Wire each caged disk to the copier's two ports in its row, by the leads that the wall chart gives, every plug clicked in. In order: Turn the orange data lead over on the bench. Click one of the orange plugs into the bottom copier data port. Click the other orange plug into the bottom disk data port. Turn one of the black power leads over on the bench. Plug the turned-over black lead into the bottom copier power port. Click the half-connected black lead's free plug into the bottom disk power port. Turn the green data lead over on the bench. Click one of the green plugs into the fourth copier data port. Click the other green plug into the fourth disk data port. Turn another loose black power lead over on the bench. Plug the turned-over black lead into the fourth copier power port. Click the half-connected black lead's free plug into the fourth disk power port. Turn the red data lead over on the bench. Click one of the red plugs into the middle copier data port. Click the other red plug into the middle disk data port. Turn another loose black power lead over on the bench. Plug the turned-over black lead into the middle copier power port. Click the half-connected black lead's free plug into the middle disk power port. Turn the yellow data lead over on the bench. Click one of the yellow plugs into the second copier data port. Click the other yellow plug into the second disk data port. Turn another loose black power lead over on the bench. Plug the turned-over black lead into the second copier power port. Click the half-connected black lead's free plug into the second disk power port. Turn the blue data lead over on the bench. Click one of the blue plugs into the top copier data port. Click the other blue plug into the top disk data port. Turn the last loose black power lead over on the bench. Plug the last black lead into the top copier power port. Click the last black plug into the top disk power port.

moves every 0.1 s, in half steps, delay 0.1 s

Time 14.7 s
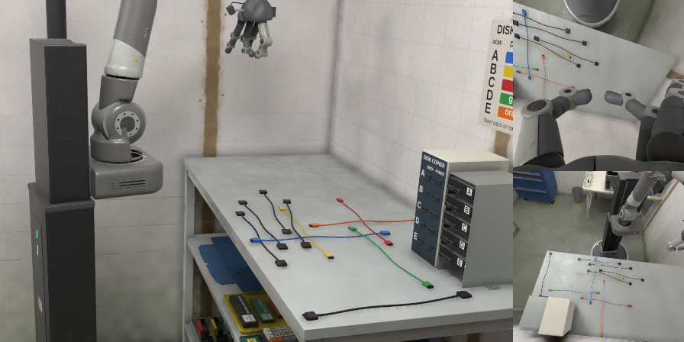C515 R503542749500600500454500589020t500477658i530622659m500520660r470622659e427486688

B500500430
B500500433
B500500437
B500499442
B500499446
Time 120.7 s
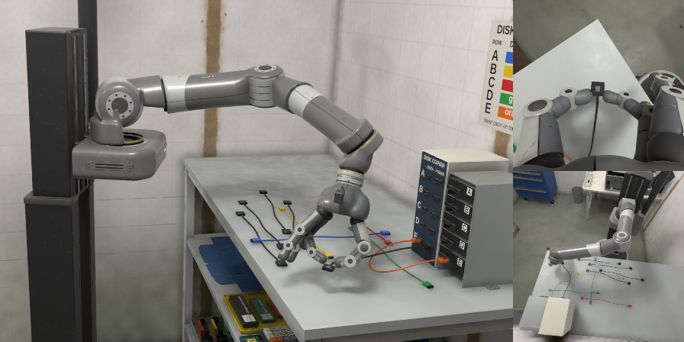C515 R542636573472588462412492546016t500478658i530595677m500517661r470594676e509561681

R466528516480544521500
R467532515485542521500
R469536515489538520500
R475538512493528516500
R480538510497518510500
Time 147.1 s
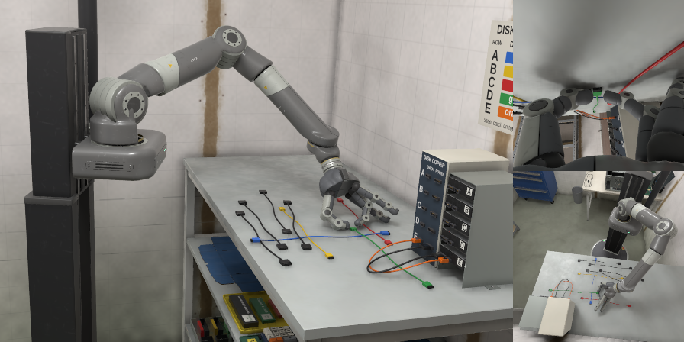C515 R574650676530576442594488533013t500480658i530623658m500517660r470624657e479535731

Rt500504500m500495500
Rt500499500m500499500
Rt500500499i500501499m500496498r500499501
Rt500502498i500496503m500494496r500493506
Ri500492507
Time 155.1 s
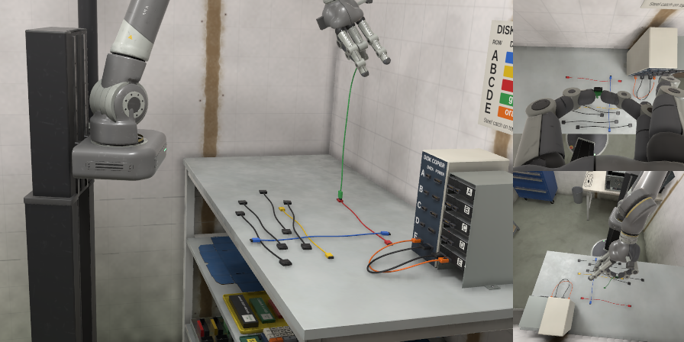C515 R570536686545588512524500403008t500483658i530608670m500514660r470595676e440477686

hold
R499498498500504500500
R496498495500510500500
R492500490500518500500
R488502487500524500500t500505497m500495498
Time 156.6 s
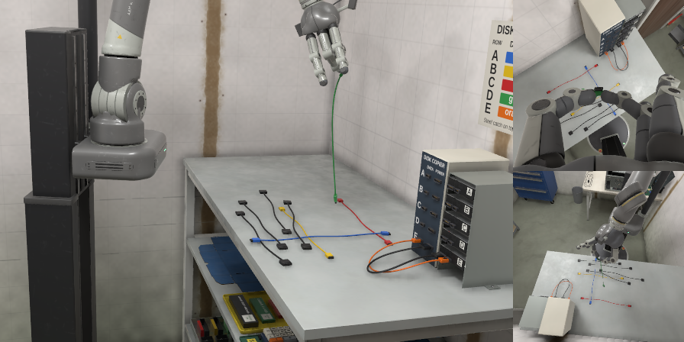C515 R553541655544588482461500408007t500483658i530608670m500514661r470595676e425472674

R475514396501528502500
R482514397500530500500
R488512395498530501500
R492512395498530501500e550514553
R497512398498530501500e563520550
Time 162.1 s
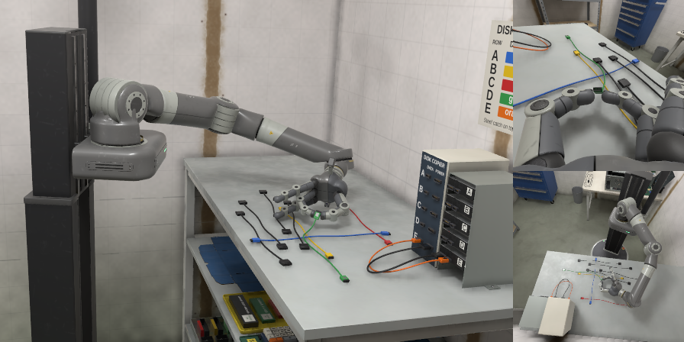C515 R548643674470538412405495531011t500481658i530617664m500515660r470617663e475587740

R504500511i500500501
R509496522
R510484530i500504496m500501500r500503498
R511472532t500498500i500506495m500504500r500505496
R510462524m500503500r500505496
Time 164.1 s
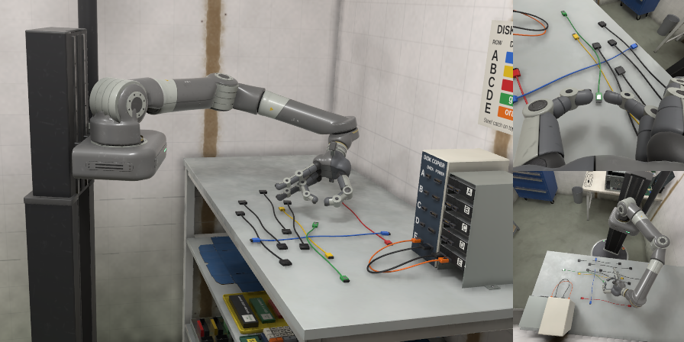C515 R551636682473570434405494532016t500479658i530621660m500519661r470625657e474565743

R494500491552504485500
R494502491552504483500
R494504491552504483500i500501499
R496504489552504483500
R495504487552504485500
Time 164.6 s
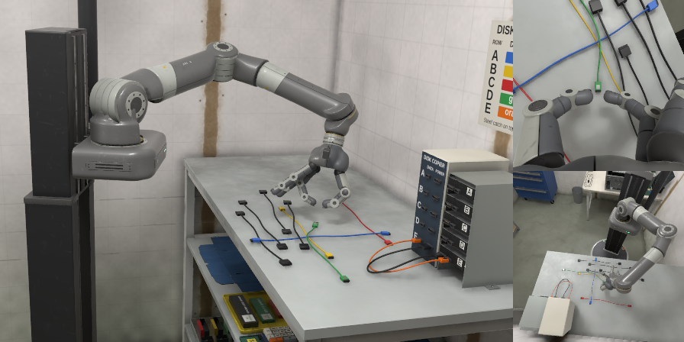C515 R549638681482594472406492532016t500479658i530625657m500519661r470625657e475546739

R494506490552504485500
R494506490552504485500
R494506490552504485500
R496508489552504483500
R494508490552504483500
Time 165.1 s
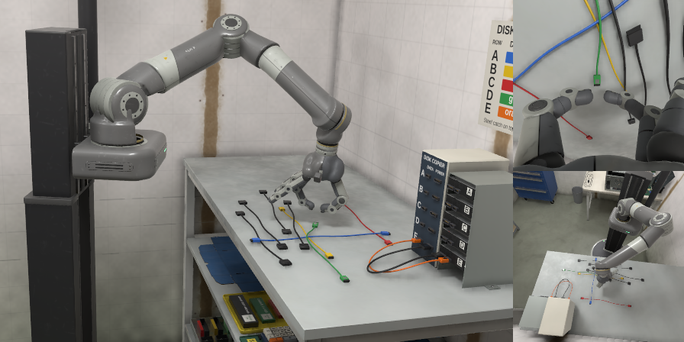C515 R548640679498597526405490531016t500479658i530625657m500519661r470625657e484523716

R494508490552504485500e545480398
R496508491549504487500
R494510491543504489500
R495508493531502492500
R499504496521502494500
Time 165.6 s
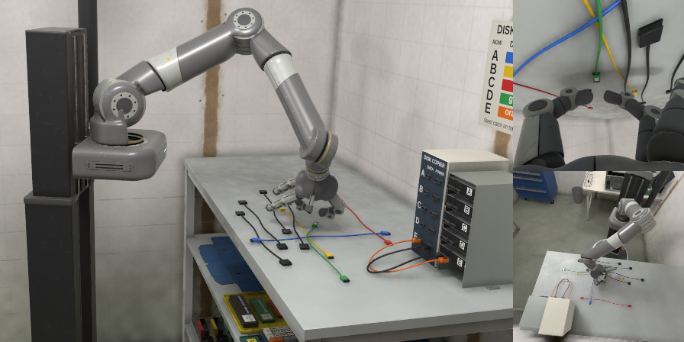C515 R547642677510578561405489530016t500479658i530625657m500519661r470625657e494521692

R498502501
R497502499504500500500
hold
R500500500500500500500
hold
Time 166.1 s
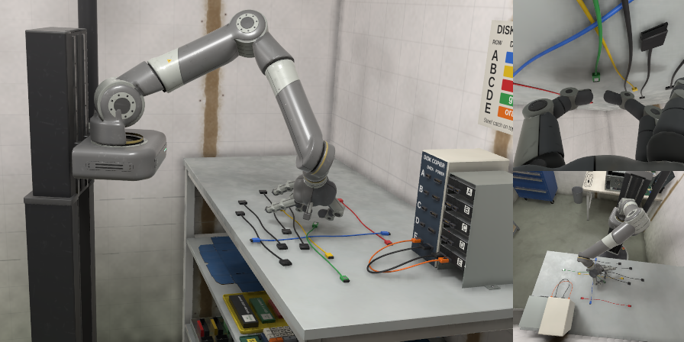C515 R547642677511575565405488530016t500479658i530625657m500519661r470625657e496522688

hold
hold
hold
hold
R500510500504498500500
R500520500508498499500
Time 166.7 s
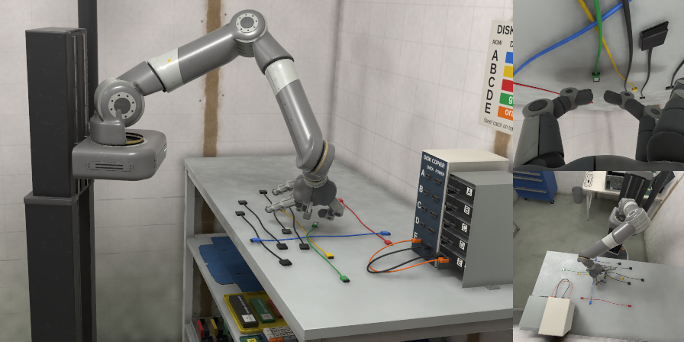C515 R547642678511575566405488529016t500479658i530625657m500519661r470625657e496523688

R501530497510498498500
R499532498508498499500
R500526500
R500516500
R500506500
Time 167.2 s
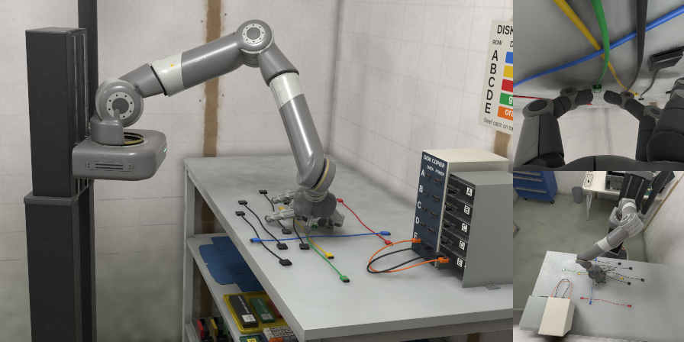C515 R547650678510570570405487527016t500479658i530625657m500519661r470625657e500529683

R500502500
hold
hold
Rt500505500m500494499
hold
Rm500495500
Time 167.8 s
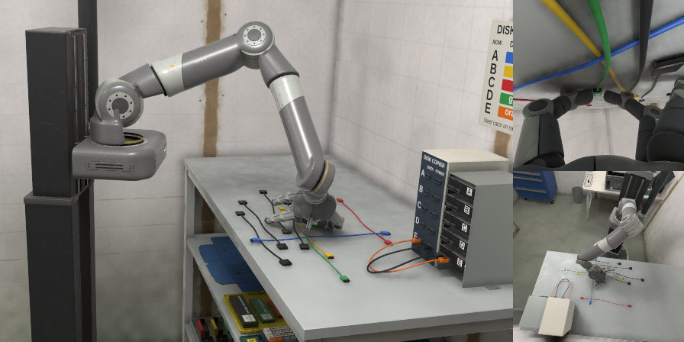C515 R547650678511570570405487527012t500481658i530625657m500516660r470625657e500529683

Rt500504500m500495500
Rt500500499i500499501m500497498r500499501
Rt500503497i500495504m500492495r500496504
Rt500506495i500493506m500487491r500493506
Rt500508495i500493506m500487492r500492506
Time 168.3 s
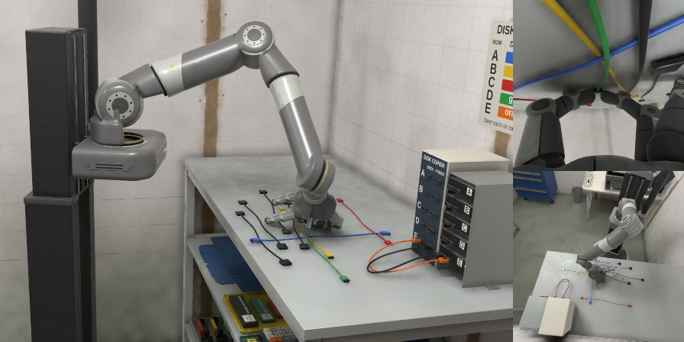C515 R547650678511570570405487527008t500482658i530622659m500513660r470623659e500529683

Rt500509495i500492506m500486492r500492506
Ri500492506r500492506
Ri500492506r500492505
Ri500492506r500492505
Rr500492505
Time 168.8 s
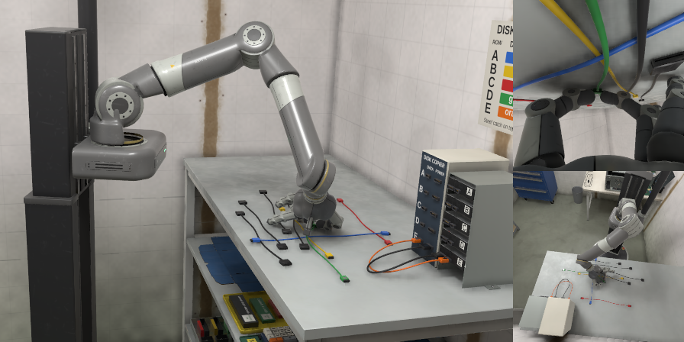C515 R547650677510570570405487527008t500482658i530617663m500513660r470611667e500529683

R502496499i500492506r500492505
R504490499r500492505
R507478495501502497500i500492505r500492504
R514462492499506498500i500492505m500486493
R528452484497512499500i500494504r500496502
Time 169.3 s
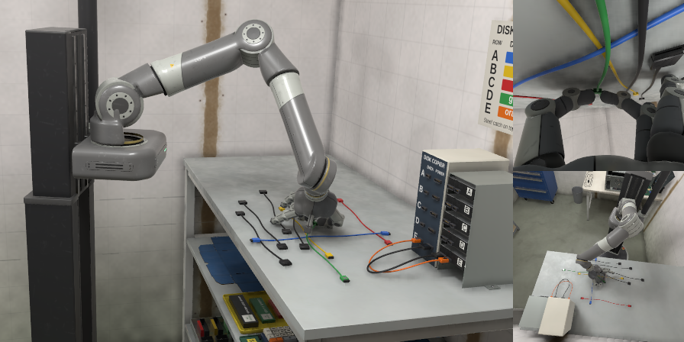C515 R548646677511570570405487528008t500482658i530608670m500513660r470598675e499525683

R545448478497520499500i500493504
R558450468497526497500
R566454460495532498500i500498501r500499500
R570458454495534498500i500498501e496498517
R570464448495534498500
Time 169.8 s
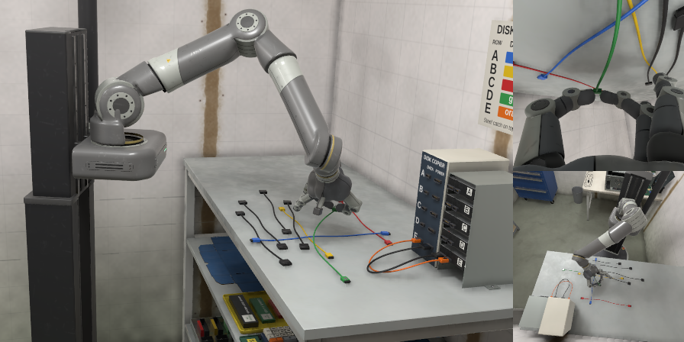C515 R563633668528573563414489550007t500482658i530601674m500513660r470595676e496521686

R567468441493534499500
R562468434493536499500
R556472430494536500500
R552478425494534500500
R546486421493534499500
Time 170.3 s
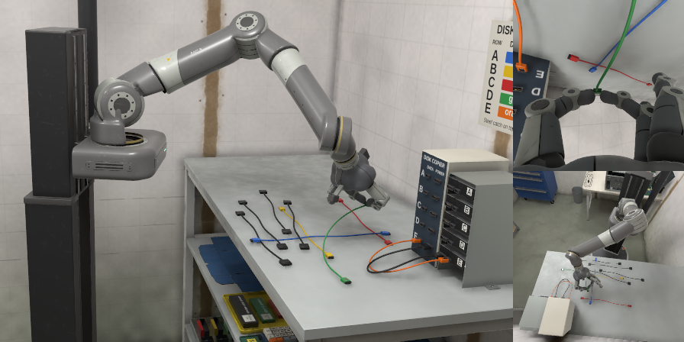C515 R580625652544575549432492573007t500482658i530600675m500513660r470595676e497523686

R539494420493536499500e512526504
R534504424494536500500e514532507
R533514437494534500500e514534507
R533520452494530500500e513536510
R534522473494524500500
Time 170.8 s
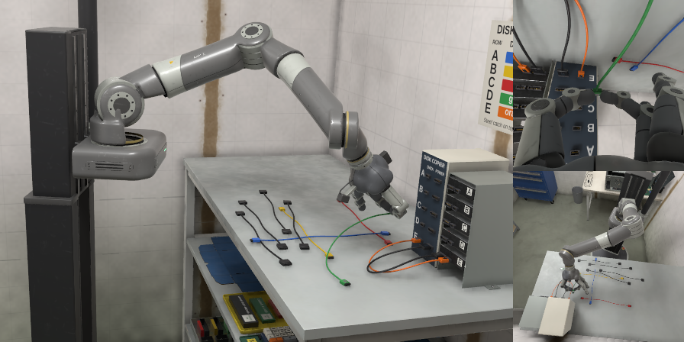C515 R592625630556578527462496592007t500482658i530599675m500513660r470595676e501532686

R536520488496516500500
R532518500498510501500
R522514502
R515508505
R508504503
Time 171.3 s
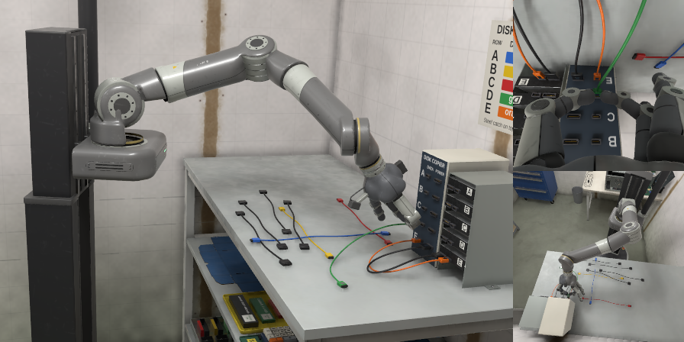C515 R600629628558579519472497596007t500482658i530599675m500513660r470595676e503538687

hold
hold
R500500500
hold
hold
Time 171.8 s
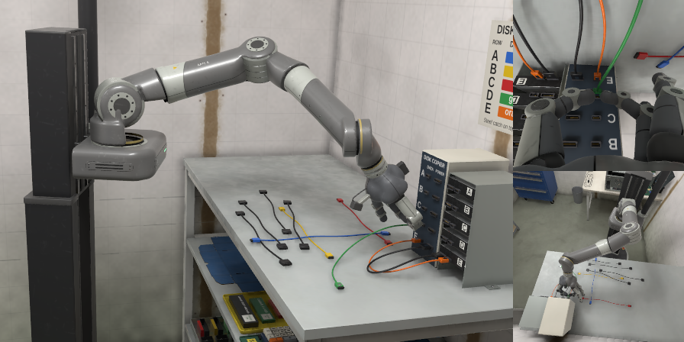C515 R601629628558579519472498596007t500482658i530599675m500513660r470595676e503539687

hold
hold
hold
hold
hold
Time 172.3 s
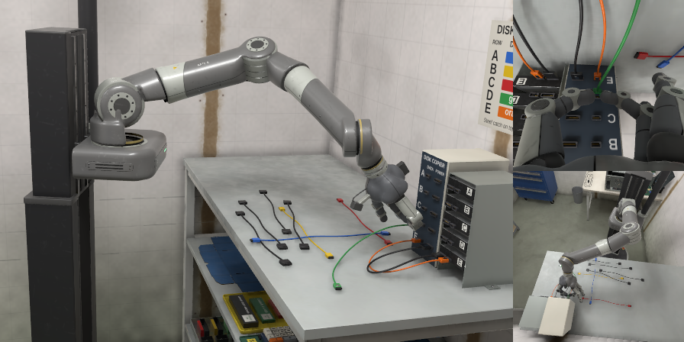C515 R601629628558579519472498596007t500482658i530599675m500513660r470595676e503539687

hold
hold
hold
hold
R502500499
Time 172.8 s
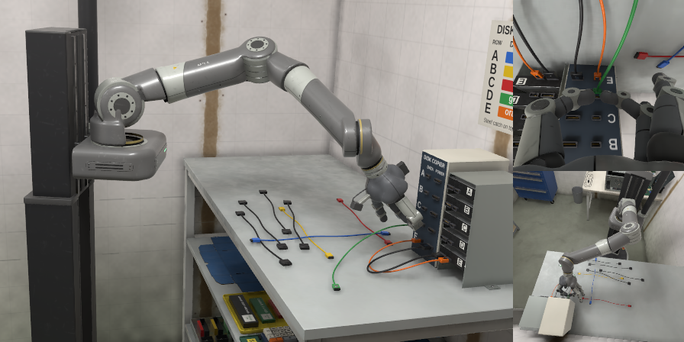C515 R601629628558579519472498596007t500482658i530599675m500513660r470595676e503539687

R504500500
R504500500501500502500
R505500502
R505500502501498502500
hold
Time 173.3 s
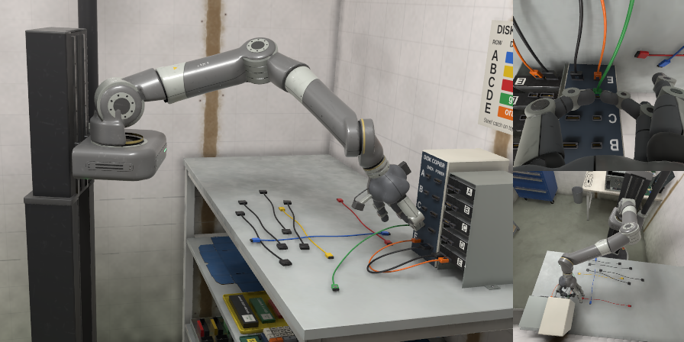C515 R602629629557580519472497596007t500482658i530599675m500513660r470595676e504539686

hold
hold
hold
hold
hold
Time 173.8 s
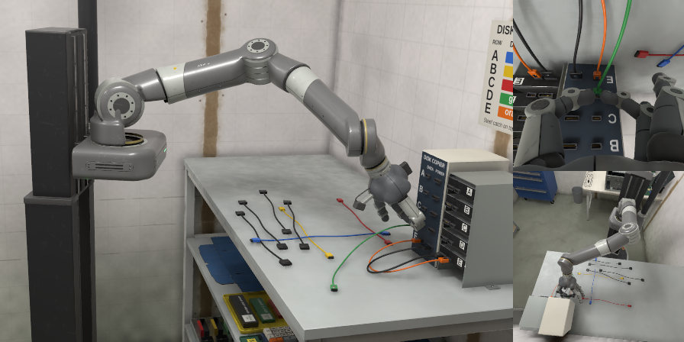C515 R602629629557580520471497596007t500482658i530599675m500513660r470595676e504540686

hold
R502498499501500502500
hold
R503500501
R503500503
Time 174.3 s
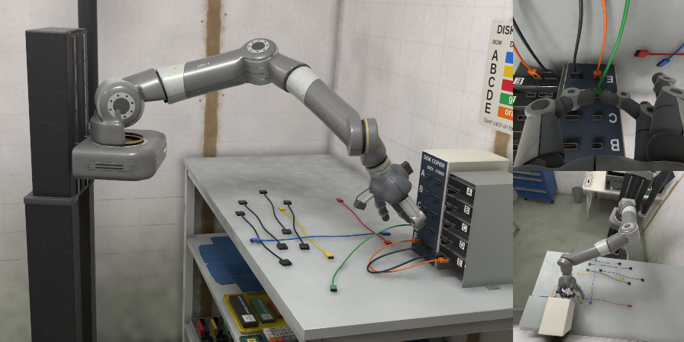C515 R603629629556580520471496596007t500482658i530599675m500513660r470595676e504540686

R505500502
R506500500501500502500
R504500500
R504500500
hold
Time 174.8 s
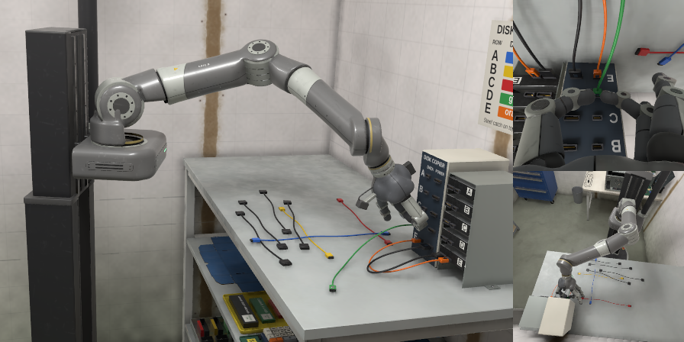C515 R604629629556581520471496596007t500482658i530599675m500513660r470595676e504541685

R503500501
hold
hold
Rt500505498m500493496
Rt500501500m500499500
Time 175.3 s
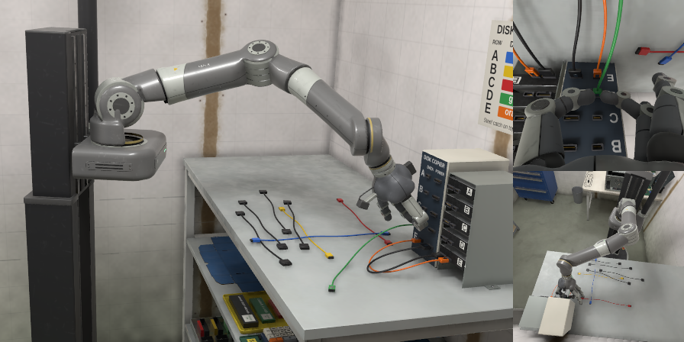C515 R604629629556581520471496596007t500482658i530599675m500513660r470595676e504541685

Rt500498500m500501500
Rt500497500m500503500
hold
Rt500499500i500511493m500503500r500514493
R496500500499500496500t500501500i500515490r500517491
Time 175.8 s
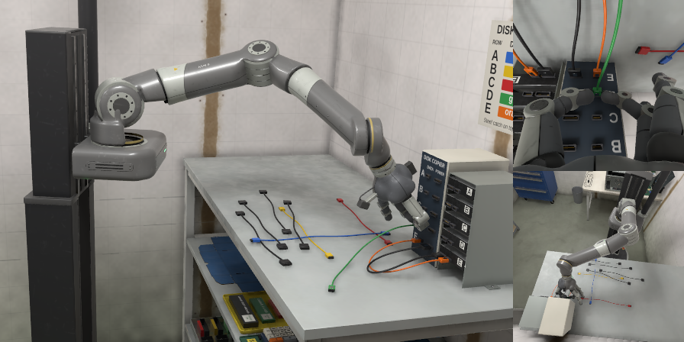C515 R605629629556581520471496596012t500480658i530600675m500515660r470595676e504541685

R490500497498500490500i500516490r500517490
R486500497499502487500i500515489r500516489
R483500496499502487500i500510492r500513490
R486502497498502490500t500502499i500506495m500497499r500509492
R493504499t500507497i500502498m500490495r500501499
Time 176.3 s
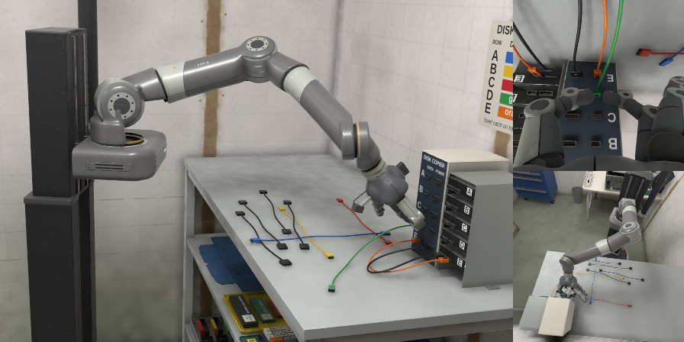C515 R602629629562576519472499596012t500481658i530620661m500516660r470620661e503538687

R500504500t500503499i500504496m500496498r500503498
R500508500t500507497i500500499m500490495r500497503
R500508500t500500501i500504496m500500501r500501499e503510503
R499506498m500504503r500502498
R500504500i500505496
